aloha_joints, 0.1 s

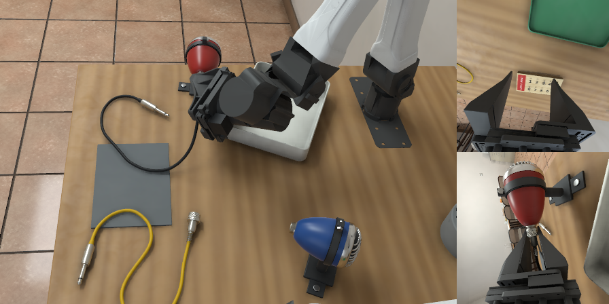R joints 28 10 138 -8 148 -60, 416 -297 76, 70 -59 -40, -46 5 -89, 18. L joints 0 26 75 80 89 1, 398 293 112, -2 -2 -100, -1 100 -2, 75. Camera 493 394 663, -14 -66 -74, -99 11 9
[0.004, 0.446, 1.315, 1.398, 1.546, 0.019, 1.00, 0.492, 0.175, 2.404, -0.143, 2.590, -1.048, 0.24]

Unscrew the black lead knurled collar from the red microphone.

[0.004, 0.446, 1.315, 1.398, 1.546, 0.019, 1.00, 0.449, 0.191, 2.164, 0.410, 2.412, -0.955, 0.19]
